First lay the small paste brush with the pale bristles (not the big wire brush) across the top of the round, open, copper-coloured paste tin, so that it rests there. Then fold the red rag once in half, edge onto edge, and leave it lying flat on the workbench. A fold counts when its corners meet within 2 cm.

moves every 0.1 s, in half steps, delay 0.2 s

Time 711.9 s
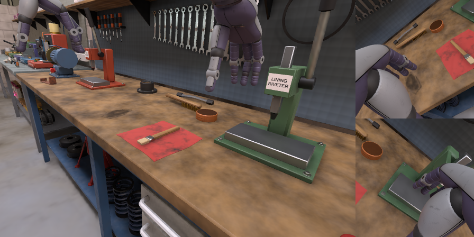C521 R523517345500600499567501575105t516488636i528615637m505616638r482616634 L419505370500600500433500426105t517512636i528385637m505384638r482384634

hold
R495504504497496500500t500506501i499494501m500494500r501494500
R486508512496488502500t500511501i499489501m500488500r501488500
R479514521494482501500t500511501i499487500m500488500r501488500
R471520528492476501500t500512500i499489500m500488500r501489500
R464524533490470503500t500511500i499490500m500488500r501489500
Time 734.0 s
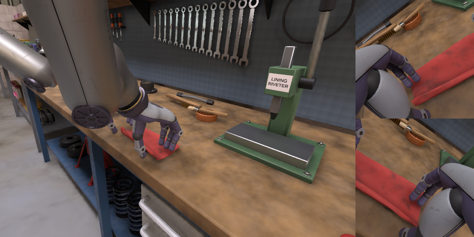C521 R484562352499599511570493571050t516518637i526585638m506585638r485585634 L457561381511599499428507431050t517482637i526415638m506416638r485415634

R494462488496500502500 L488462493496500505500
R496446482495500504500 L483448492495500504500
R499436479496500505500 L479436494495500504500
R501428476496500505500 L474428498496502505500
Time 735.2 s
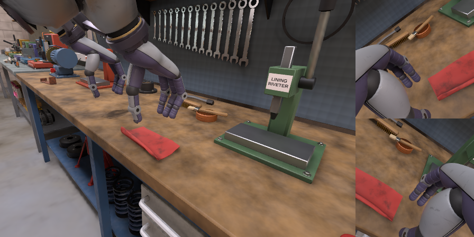C521 R484535341494600506571500571050t516518637i526585638m506585638r485585634 L447534381506600494427500431050t517482637i526415638m506415638r485414634

hold
hold
hold
hold
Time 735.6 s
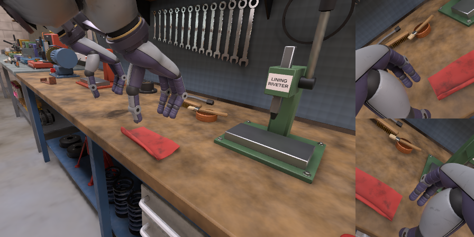C521 R484535341494600506571500571050t516518637i526585638m505585638r485585634 L447534381506600494427500431050t517482637i526415638m506415638r485414634

hold
hold
hold
hold
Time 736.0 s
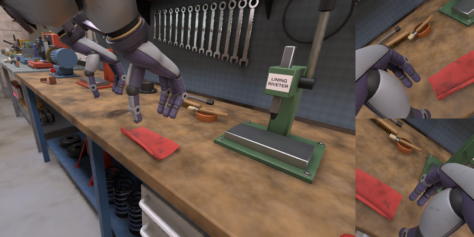C521 R484535341494600506571500571050t516518637i526585638m505585638r485585634 L447534381506600494427500431050t517482637i526415638m505415638r485414634

done
